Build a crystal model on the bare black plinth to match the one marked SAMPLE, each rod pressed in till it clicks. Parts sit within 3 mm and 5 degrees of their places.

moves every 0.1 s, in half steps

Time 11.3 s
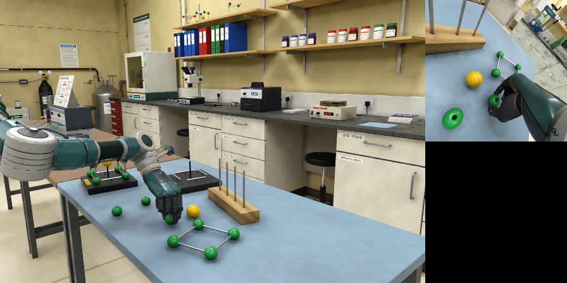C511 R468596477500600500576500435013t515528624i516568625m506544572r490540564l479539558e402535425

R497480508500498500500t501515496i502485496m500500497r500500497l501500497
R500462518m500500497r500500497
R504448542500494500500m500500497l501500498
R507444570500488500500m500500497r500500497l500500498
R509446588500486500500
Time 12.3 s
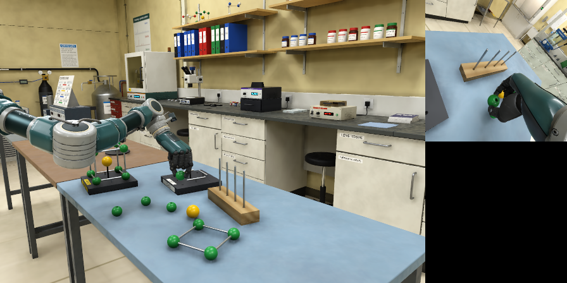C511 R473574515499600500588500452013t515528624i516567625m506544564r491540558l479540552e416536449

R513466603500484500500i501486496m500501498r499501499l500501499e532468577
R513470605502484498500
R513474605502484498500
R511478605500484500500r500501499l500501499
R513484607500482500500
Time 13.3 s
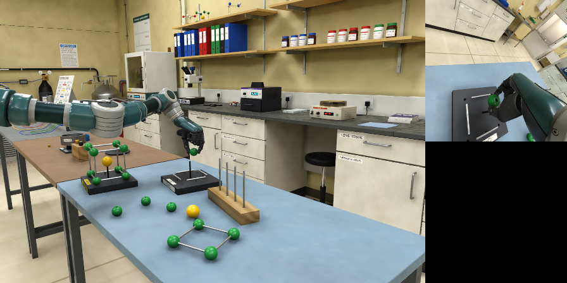C511 R481570572499600499598500481013t515528624i515567625m506545562r490543555l478542551e420527499

R508554574502488500500
R505564552500492498500
R503564530
R499554512502498498500
R498534500
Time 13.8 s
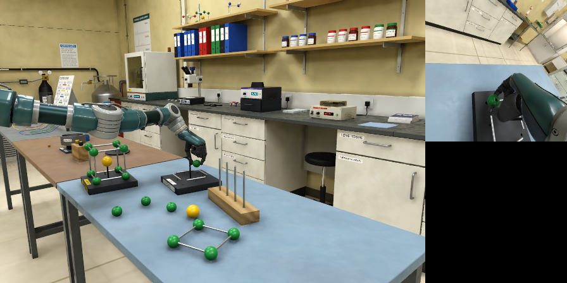C511 R483585583500600499599500487013t515528624i515567625m506545562r490543555l478542551e414531514

hold
hold
hold
R496508502
R498516502500500498500
R498520502
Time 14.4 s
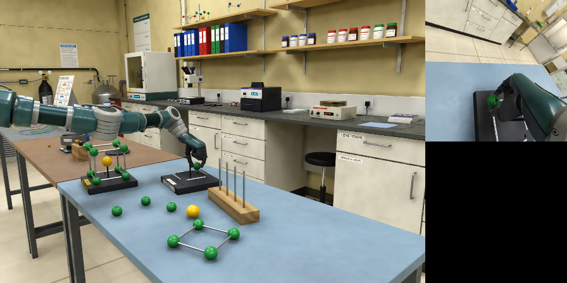C511 R483586583500600500599500486013t515528624i515567625m506545562r490543555l478542551e414532515

R496516500
R496512498
R496508498
hold
hold
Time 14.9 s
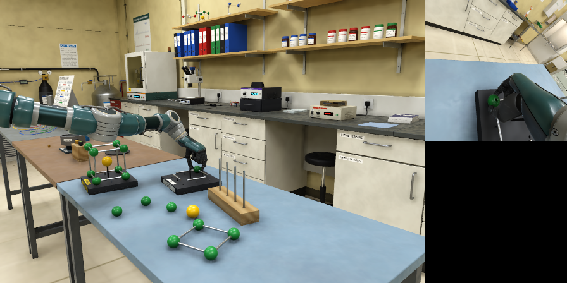C511 R483590583501600500599499486013t515528624i515567625m506545562r490543555l478542551e413534515

Rt500507498i501493498
R498500498500498500500t500499500i500499500
Ri500501500
Rt500499500i500502500
Rt500499500i500502500
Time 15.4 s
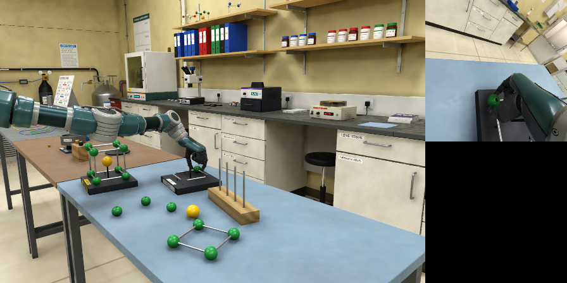C511 R483590583501600500599499487016t515526625i515569625m506545562r490543555l478542551e413534515

R496496500t500498500i500503500
R496474500t500490500i500508500m500499504r500498504l500499503
R494448497m500499506
R491430487m500500507r500498507l501498506
R484426478m500500506r500500504l500499503
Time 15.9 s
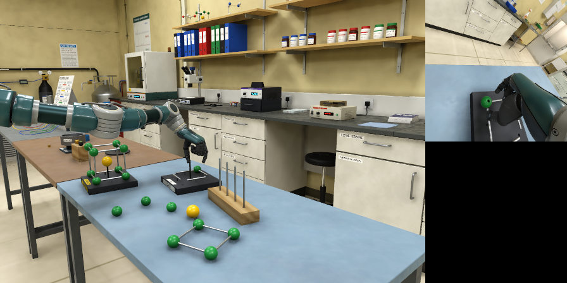C511 R483581582501600500599499487029t515517625i515577625m506544568r490541560l478541554e416530511

R476432466m500500506r500500504
R469448455500498500500l500500502
R462464440500496502500r500500502
R454476424500496502500r500500502
R449490415500496502500l500500502
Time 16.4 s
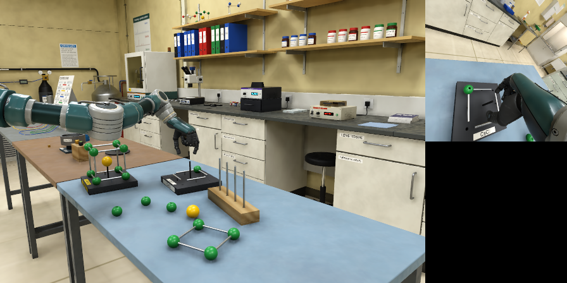C511 R473569565501600500599499490030t515516625i515578625m506544574r490541565l478540558e422528490

R444504409500496502500r500499501
R442516410498496502500r500499501
R442524410498494502500l501499501
R444530411
R446534411498496502500
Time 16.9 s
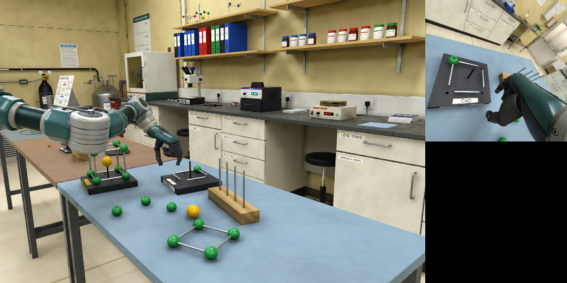C511 R459574540501600500600499494030t515516625i515578625m506544574r490540566l479539560e421530461

R447538413498496502500
R447540413500494502500
R447542415500494500500
R449540419
R459534436498498502500
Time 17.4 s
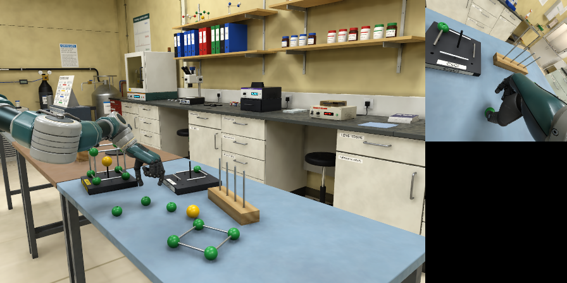C511 R446585517500600500600500498030t515516625i515578625m506544574r490540566l479539560e411530437

R471526455498498502500
R484514478
R493504493
hold
hold
R498520500502498500500t500503500i500497500
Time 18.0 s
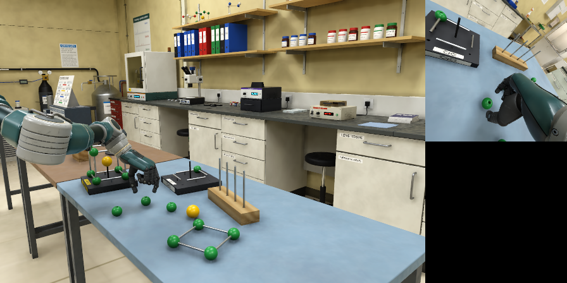C511 R443588513499600500600501498030t515516625i515578625m506544574r490540566l479539560e408529431

R498540500i501497500
R498542500t500508499i501492499m500500499r500500498l500500498
R498532500t500501500i500499500m500500501r499500500l500500499
R498516500t500506499i500495499m500500499r500500499
Rt500499500i500502500m500500501r500500501l500500501
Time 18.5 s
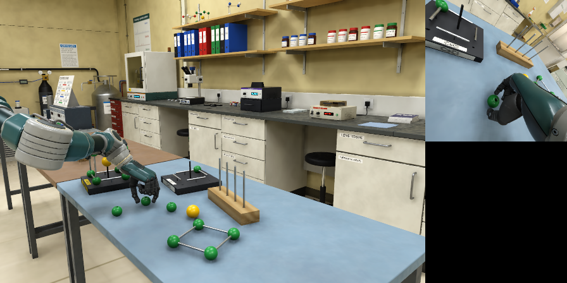C511 R443596513499600500600501499023t515521624i515573625m506544574r490540565l479539559e407532431

Rt500499500i500501500
hold
Rt500502501i500499501
Rt500504500i500497500
Rt500505500i500496500
Rt500505500i500495500
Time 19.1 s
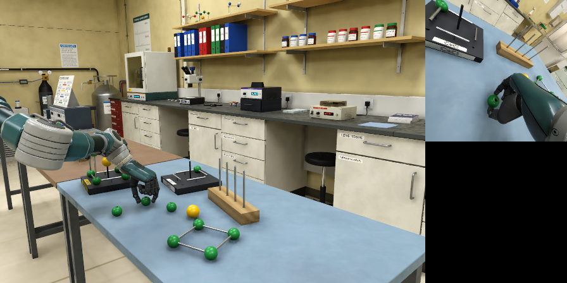C511 R443596513499600501600501499018t515524624i515571625m506544574r490540566l479539559e407532431

Rt500504500
Rt500504500i500496500
Rt500503499i500497499
Rt501508498i501492498m500500498r500500498l500500498
Rt501513496i502487496m500500497r500500497l501500497
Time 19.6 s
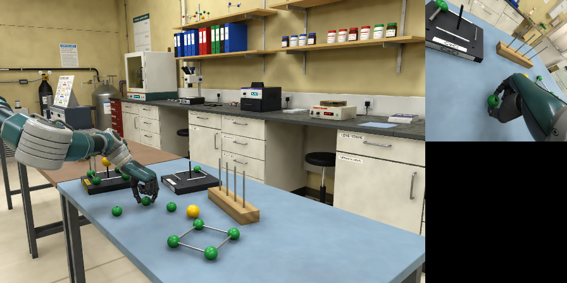C511 R443596513499600501600501499014t515527624i515569625m506544573r490540565l478539559e407532431

Rt501513497
R498496502t500513497i501487497m500500497r500500497l501501497
R501482506m500500497r500500497
R509464511m500500497l500500498
R529454527500502500500i502487497m500500497r500500497l500500498
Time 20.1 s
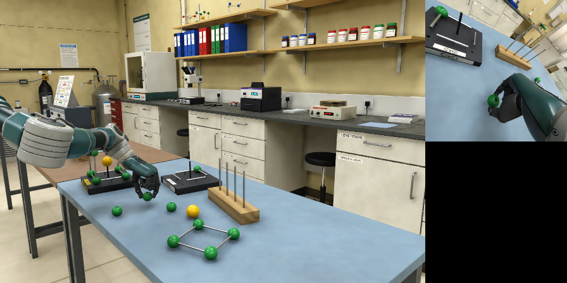C511 R445592514499600501600501499013t515528624i515568625m506544569r490540561l479540555e408531432

R549452543500504500500
R564458558498506500500m500500497r500501497l500501498
R573464565498506498500
R578470568500506498500m500500497l500501498
R578476568500506498500r499501499
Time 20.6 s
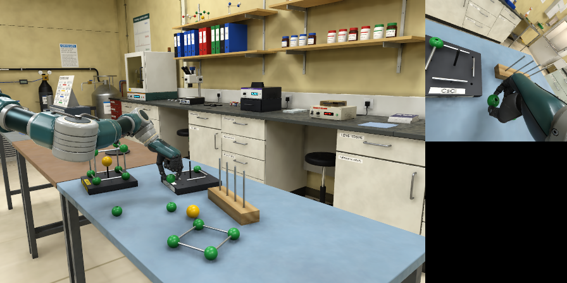C511 R463583529499600500600501495013t515527624i516568625m506544565r490541558l479541552e417532449

R578482568500506498500
R580484568500506498500m500501498r500501499l500501499
R580490568500506498500
R580498568502506498500
R573508565502506498500r499501499
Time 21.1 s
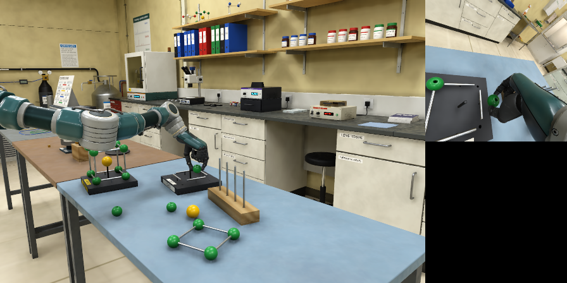C511 R487580550499600500599501488014t515527624i516568625m506545562r490542556l478542551e422531475

R566514557500504498500
R547524541500502496500
R527528523500502496500
R509520507
R500506500
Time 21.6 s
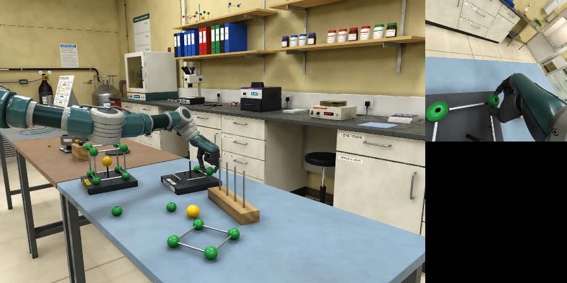C511 R496585558499600499599501486014t515528624i516568625m506545562r489542556l478542551e421531494

hold
hold
R496508500500500498500
R496518502
R496520502
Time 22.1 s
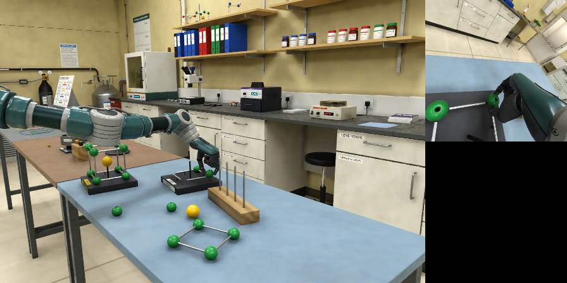C511 R496588558500600500599500486014t515528624i516568625m506545562r489542556l478542551e420533494

R496516500
R496512498
R496508498
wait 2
Rt501507499i501493499
Rt500499500i500499500
Ri500501500
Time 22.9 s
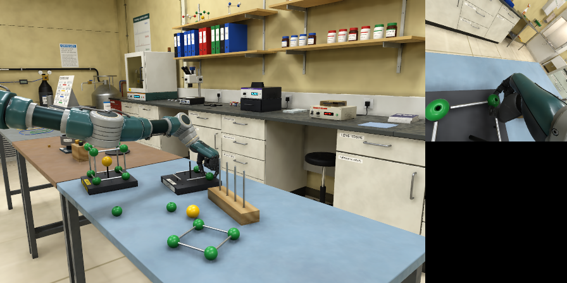C511 R496590558501600500599499486015t515526624i516569625m506545562r489542556l478542551e420534494

Rt500498500i500501500
Rt500498500i500502500
R496496500t500497500i500503500
R496476498t500491500i500509500m500499504r500500503l500499503
R491456495i500507500m500498507r500499504
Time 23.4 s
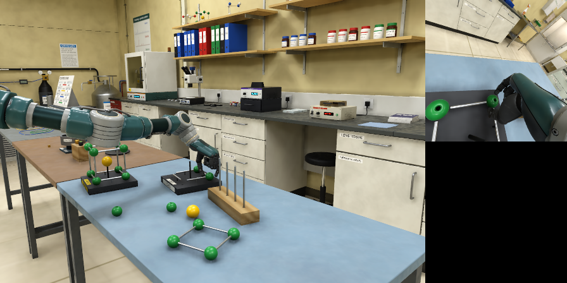C511 R496589558500600500599499486021t515522624i515573625m506545563r489542556l478542551e420533494

R476450482502502500500m500499509r500498507l501498506
R460456468502504500500m500499507l501499504
R442466448500506500500m500500505r500500504l500500503
R425478435500506500500r500500502l500500502
R416488428500508502500r500500502
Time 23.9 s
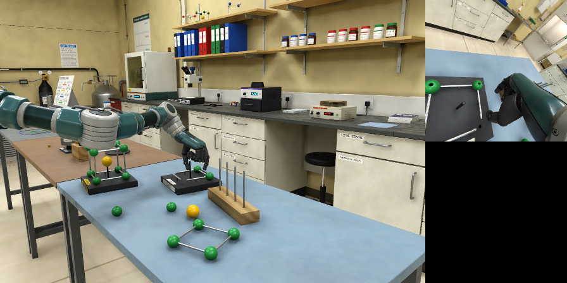C511 R482579545502600501598499482029t515516624i515578625m506543573r490541564l478540558e422531475

R414496427498508502500
R414502427498508502500r500500502l501500501
R414506427500508502500
R414508427500506502500
R414510427498506502500l500499501
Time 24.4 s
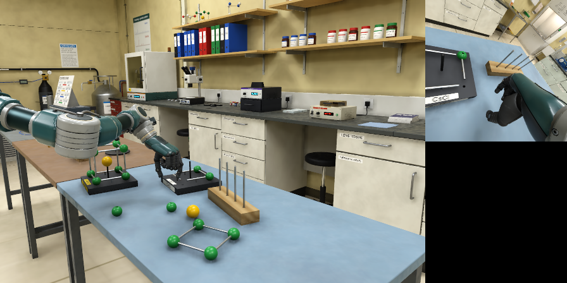C511 R460580525501600501597499475029t515516624i515578625m506543574r490541566l479540559e418531451

R416514426498508502500
R416516428498508502500
R414516429498508502500
R414516427500508502500
R416518426500506502500
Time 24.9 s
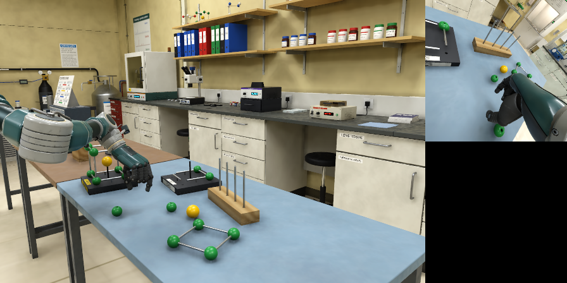C511 R437584504501600501595499468029t515516624i515578625m506543574r490541566l478539560e408529431

R420520430498506502500
R434518445498506502500
R452512461500504502500
R472506479500502502500
hold
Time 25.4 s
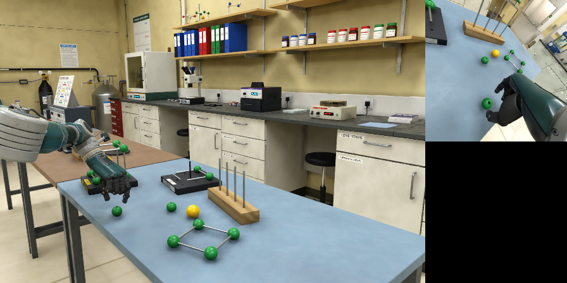C511 R425587493500600501594500465029t515516624i515578625m506543574r490541566l478539560e400525420

hold
hold
R498522500t500503500i499497500
R498542500498502500500i500497500
R500544500t500508499i500492499m500500499r500500498l501500498
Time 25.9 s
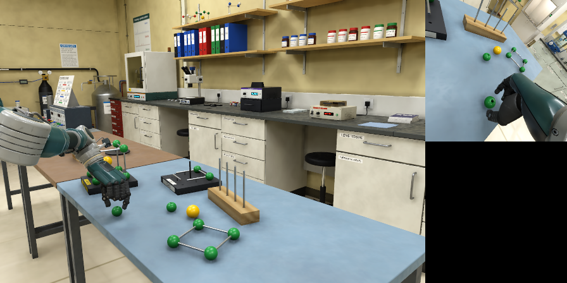C511 R425593493499600499593501464026t515518624i515575625m506543574r490541566l478539560e401526421

R498532502t500501500i500498500m500500501r501500500l501500500
R498516500t500506499i500493499m500500499r500500499l501500499
Rt500498500i500502500m500501501r500500501l500500501
Ri500502500
hold
